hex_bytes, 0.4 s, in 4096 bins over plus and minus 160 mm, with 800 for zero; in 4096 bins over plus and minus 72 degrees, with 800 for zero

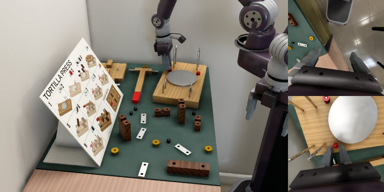R 105 678 1260, 17 98 -4, -27 1 -96, 24. L 342 546 676, 0 100 0, 73 0 -68, 94. Base. Camera 1602, 0 56 83, 100 1 0

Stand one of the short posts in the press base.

8BD83040A800800800BE8801804800800800800000800800800
